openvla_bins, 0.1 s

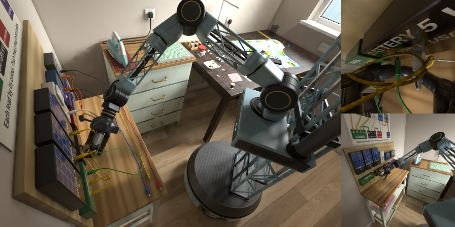R -330 179 685, -31 93 -21, -37 8 93, 6, tips 0 -16 157, 30 120 161, 0 13 160, -30 118 162. Base. Camera 1519, 10 -66 -75

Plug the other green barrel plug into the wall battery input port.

128 128 128 128 128 128 0 128 127 129 128 126 130 128 129 129 128 125 130 128 128 128
